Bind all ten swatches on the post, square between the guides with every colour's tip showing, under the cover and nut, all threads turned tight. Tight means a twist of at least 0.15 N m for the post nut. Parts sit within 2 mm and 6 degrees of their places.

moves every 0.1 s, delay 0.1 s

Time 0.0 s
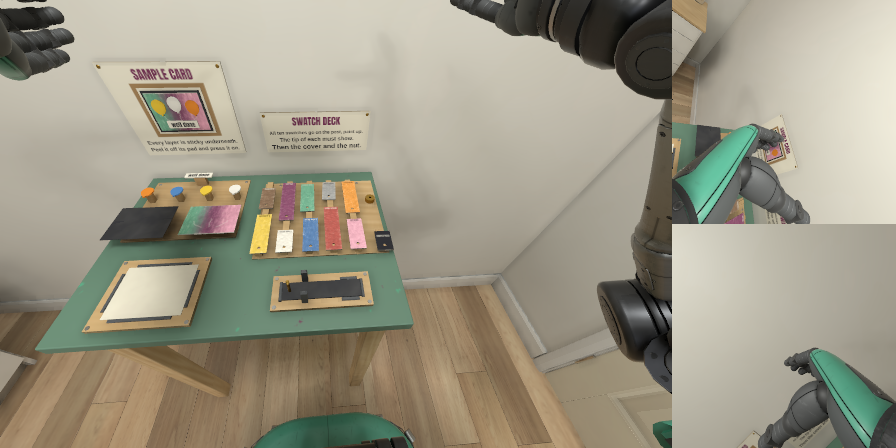C548 R521500339417504556555489583096t515488623i521606624m504606625r487607622l472604602e596569278 L440505329527506596593472475096t515512623i521394624m504394625r487393622l472396602e393480220 E495538

hold
B502497494
B507488479
B512478461
B515470449
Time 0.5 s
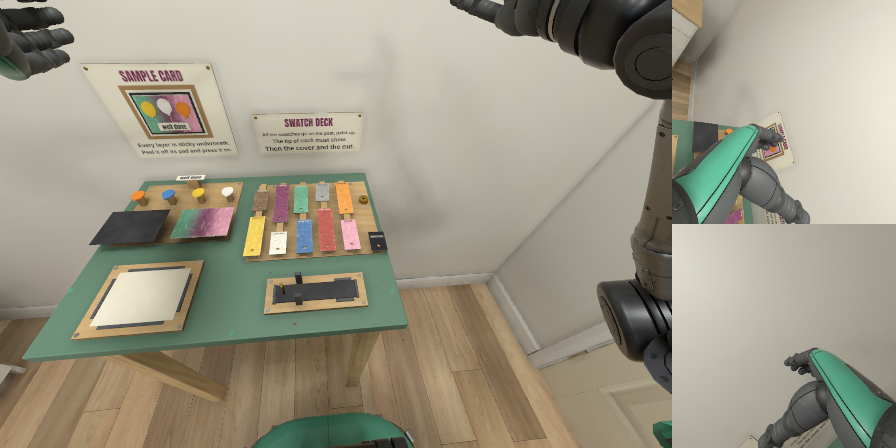C548 R521499339417505556555489583096t515488623i521606624m504606625r487607622l472604602e596570280 L440505329527505596593472475096t515512623i521394624m504394625r487393622l472396602e393480219 E495538

B515470449
B513476459
B507488478
hold
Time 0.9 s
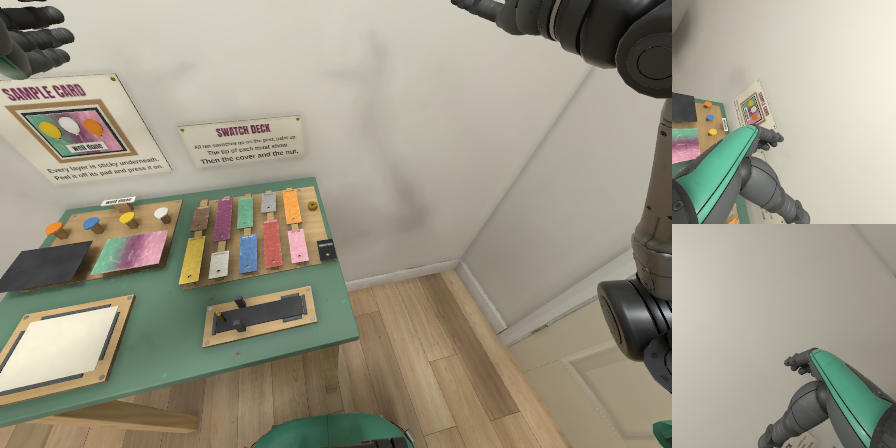C548 R522500339417504556555490583096t515488623i521606624m504606625r487607622l472604602e593569277 L440505329527507596593473475096t515512623i521394624m504394625r487393622l472396602e390480217 E495538

hold
hold
L502500501
hold
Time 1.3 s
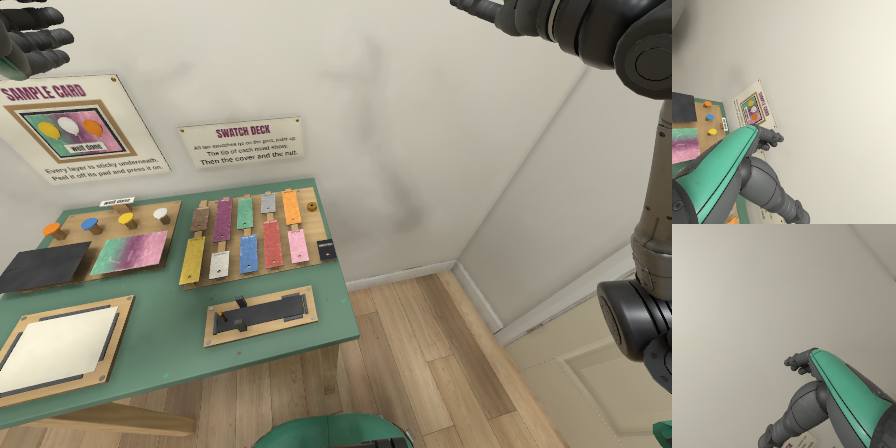C548 R521499339417504556555489583096t515488623i521606624m504606625r487607622l472604602e597570279 L440505329527506596593472475096t515512623i521394624m504394625r487393622l472396602e394480221 E495538

hold
hold
hold
hold
